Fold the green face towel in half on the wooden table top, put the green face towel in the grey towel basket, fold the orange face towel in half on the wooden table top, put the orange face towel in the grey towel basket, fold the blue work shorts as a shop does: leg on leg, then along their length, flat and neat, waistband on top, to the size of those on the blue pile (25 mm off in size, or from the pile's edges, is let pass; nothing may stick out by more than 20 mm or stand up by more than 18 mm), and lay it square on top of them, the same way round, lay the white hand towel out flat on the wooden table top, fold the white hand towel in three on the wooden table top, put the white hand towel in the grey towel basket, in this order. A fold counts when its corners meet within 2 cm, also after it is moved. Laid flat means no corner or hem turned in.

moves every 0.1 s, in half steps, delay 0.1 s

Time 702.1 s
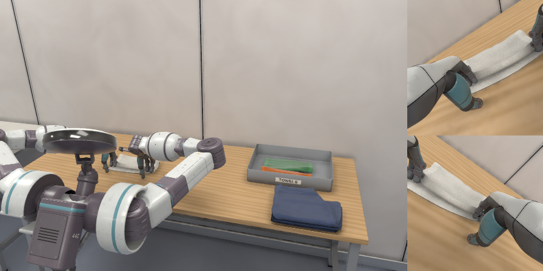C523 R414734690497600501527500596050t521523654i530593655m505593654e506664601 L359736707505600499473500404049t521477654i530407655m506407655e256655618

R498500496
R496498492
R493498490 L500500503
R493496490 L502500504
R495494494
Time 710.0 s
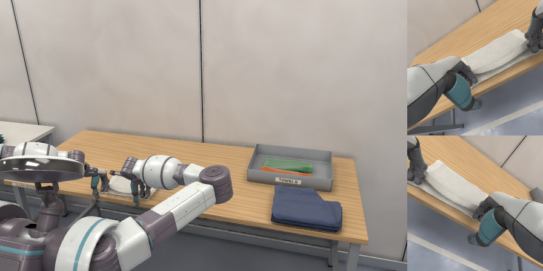C523 R418735625495600496527505596050t521523654i530592654m506593654e510665537 L364737640504600494473496404049t521477654i530407655m506407655e250651575

Ri500502500
Rm500501501
Lm499499500
hold
R500500500 L500500500
R502496501 L502496501
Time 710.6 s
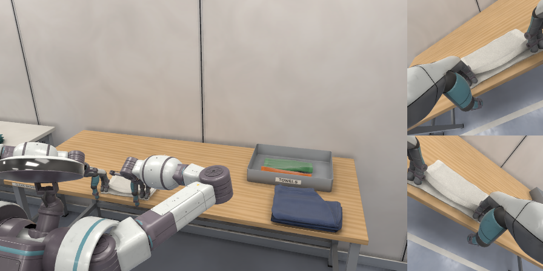C523 R418735625495600496527505596050t521523654i530593654m506593655e510665537 L364737640504600494473496404050t521477654i530407655m505406654e250652575

R502494504t500501500i500499500m500499500 L500494503t500499500i500501500m500502500
R502496507t500504499i500498500m500498499 L501494508
R502498511t500501499i500499500 L502498511t500498500i500502500
R502500514500502500500t500502500i500497500 L504500515t501496500i500502500m501500500
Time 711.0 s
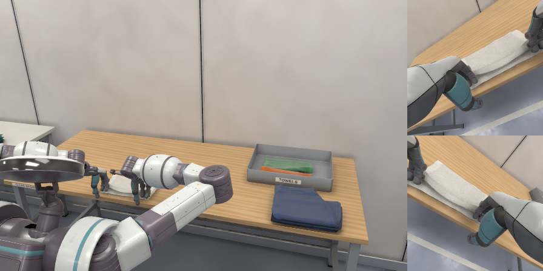C523 R419735625495600496527505596047t521525653i530593654m506592654e510664537 L364736641504600494473495404048t521476654i530408655m505408654e251651575

R503502512t500503500i500498500m500499500 L503502512499502502500t500499500i500501500m501500500
R502504507t500509499i500495499m500497500 L501504506t500499500m500501500
R502506501t500499500i500501500m500501500 L499506502500500500500
R498508499t500498500i500501500m500500501 L498508499m500501500
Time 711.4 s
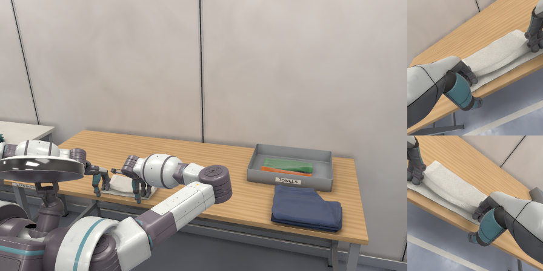C523 R419735628495600496528505596039t522530653i530589654m506590654e510665538 L365737643503600493472495404045t521475654i530410655m506409654e252651576

R500508497t500495501 L500508497
R498506493i500501501 L498506493
R497506488 L497504488
R494506481 L495504484
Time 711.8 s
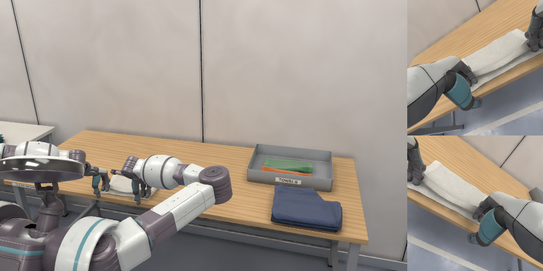C523 R419735627495600497528505596046t521525653i530591655m506591655e510665538 L364737642504600494473495404045t521474654i530409655m506409654e252651576

R494506478i500499500 L494504481
R495506476i500498500e504494495 L493504480
R495506476 L493504480m500501501
R495506476m500500499 L493504480
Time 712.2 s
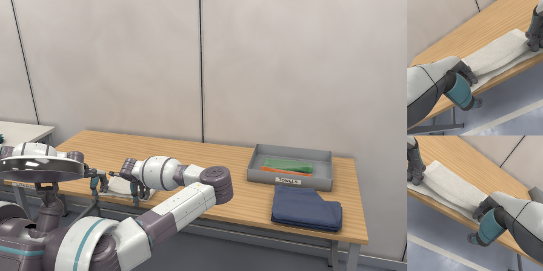C523 R418735623495600497528504596046t521525653i530592655m506591655e511665537 L363737638504600494473496404045t521474654i530409655m506409654e250651574

R494506478i500498500 L493504480i500501500
R494506478 L493504480
R494506478i500498499 L495504479
R495506479 L494504481
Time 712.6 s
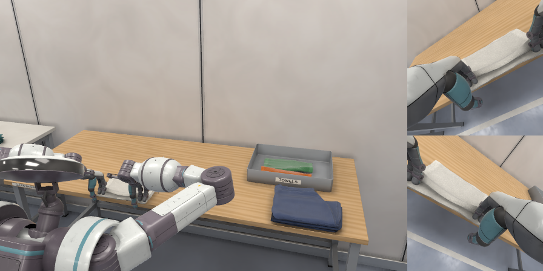C523 R417735618495600497528504596046t521525653i530591655m506591654e512665536 L362737634504600495472496404044t521474654i530410655m506409655e247651572

R496506482 L496504485m499501500
R497506490
L500504497
Rm500500501
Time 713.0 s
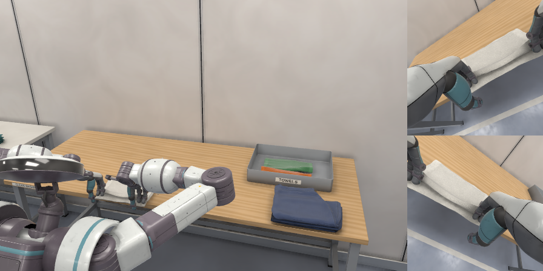C523 R416736616495600497528505596045t521525653i530590654m506591654e512665535 L361737631504600494473495404044t521474654i530410655m505410655e246652571

Lm500499500
R498502499500500500500 L498502499500500500500m500499499
R498496499506500499500 L500498497506500499500m501499499e491510496
R497496498514500495500t500501500i500500501m500499500 L501498496515500496500m501500500
R498502496525500493500e502500497 L499502494526500492500
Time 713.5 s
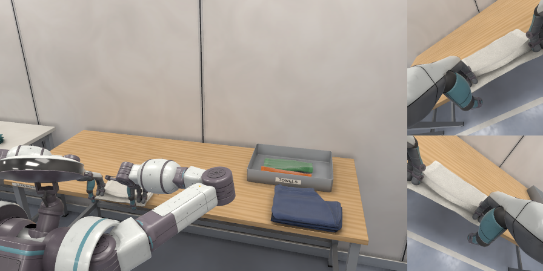C523 R416735616496600500528502596045t521525653i530589654m506591655e512665535 L361737631504600497473498404044t521474654i530410655m506410654e245652571

R498508493531500491500t500502500i500499501m500498500 L499506492533500489500t500499500i500501500m500502501
R499510494535500489500i500499500m500499500 L499512492535500489500
R498512496535500489500i500498500 L499512494537500490500m499500500
R500514497537500490500t500501500m500499500e495526506 L498514496535500489500t500498500i500501500m500501500
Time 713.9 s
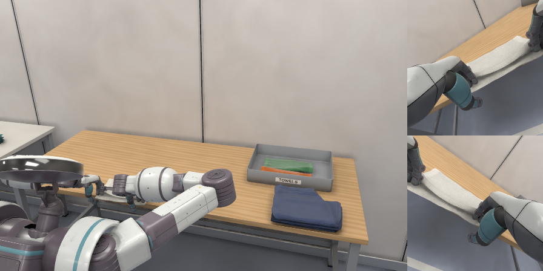C523 R416737615503597522527478594042t522527653i530589655m506589655e513667535 L361738631511597520473522406042t521474654i530411655m506411655e240659568

R500514497537500490500i500498500e494528508 L500512497535500489500
R498514499535500489500t500502500i500499500e495532511 L498512496537500490500t500495499i500503499m500503499
R498514499535500489500t500502500i500499500m500498500e491538513 L500514497537500490500t500498500i500502500m500502500
R500514500535500489500t500504499i500496499e487536515 L498514499537500487500t500496499m500502499
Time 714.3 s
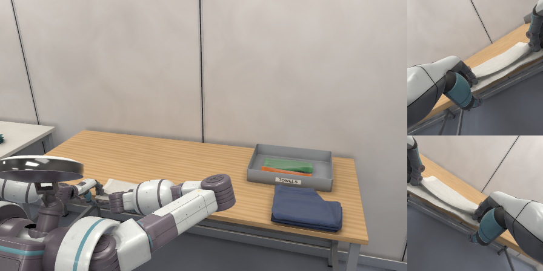C523 R416738616509590543525456586040t522527653i530587655m506588655e512673536 L361740631517590541475544414039t522472654i530412654m506412655e237668566

R500514500537500490500t500501500i500498500m500499500e487534515 L500512500537500487500t500501500i500499500m500501500
R500514503537500490500t500501500i500499500m500499500e483536517 L500514500537498490500t500499500i500501500
R500512503538500488500t500501500m500498500e481538519 L502514501537498490500t500496500i500503500m500501500e517532517
R502514504537500487500t500503499i500497499e479538519 L500514503537500490500t500499500i500502500e525522523
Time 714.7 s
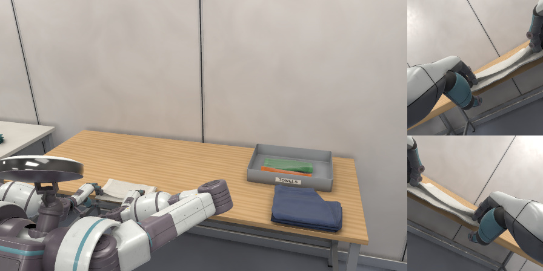C523 R416740617514575565521434572036t522530653i530585655m506587655e509680539 L361742631523575563480567428036t522470653i530413654m506414654e236678566

R502514504535500489500t500501500i500499500m500499500e480544517 L500514503538500488500t500498500m500501500e532512528
R501512506537500490500t500501500i500498500e484558508 L500514503537500490500t500501500e541514535
R501512506537502490500t500504500i500497500m500498500e488572499 L502514504537500490500m500499500e547516541
R504512505535502489500t500501500i500499500e492576494 L502512504537500490500t500496499i500503500m500501500e554512542
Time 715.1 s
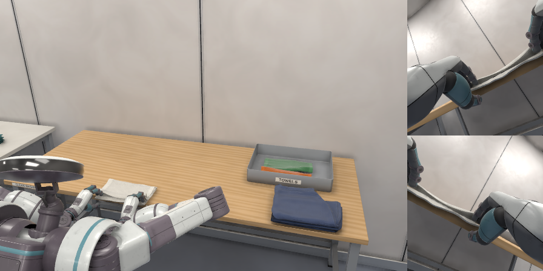C523 R416742618520551584514414549033t522531653i530583655m506585655e506689542 L362743632529551581486586451032t522468653i530415654m506415654e242681572

R504512505531500491500t500502500i500498500e494564491 L502510504531500491500t500499500i500502500m500502500e551512539
R502508504519500494500t499499500i500501500e498538493 Lt500497500m500501500e531508522
Ri500501500 L500502503506498499500t500502500
L498500499t500499500i500501500m500501500
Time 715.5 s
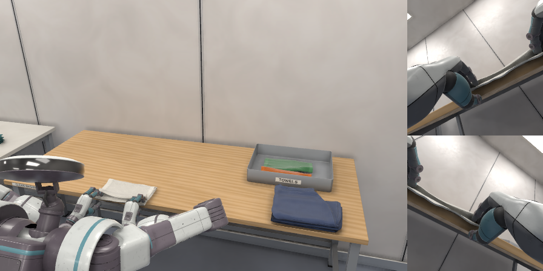C523 R417743620522534591510406533029t522533653i530582655m506583655e505701540 L362744634531534589490594467029t522466653i530417654m506416654e250683578

Lt499501500i500500501
Lt500501500i500499500m500500501
R502500501t500503500i500498500m500498500 L502500501t500499500i500502500m500502500
R502496501t500504499i500497499e506510492 L502496501t500498500i500503499m500501500
